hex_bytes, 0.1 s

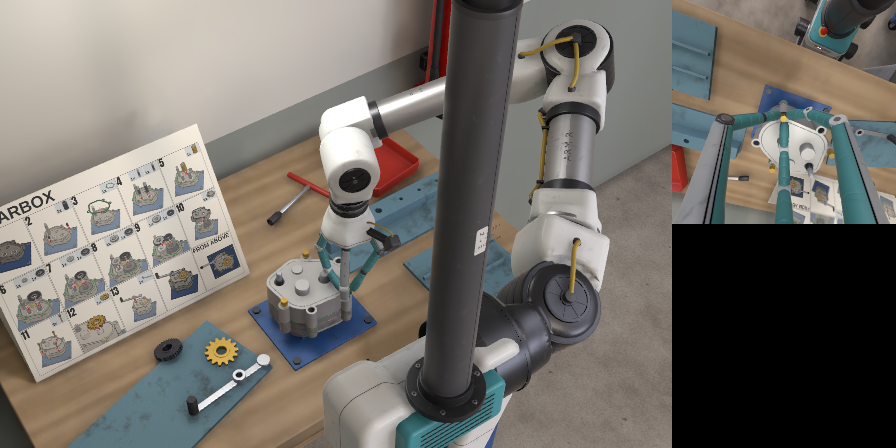R 28 1223 975, 0 100 0, -91 0 -41, 10, tips 0 -12 199, 10 5 199, -10 6 199. Base. Camera 1342, 1 74 68, 100 -1 0

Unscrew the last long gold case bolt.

800800800800800800FAC8007F38017E37F18018127F0800800800800
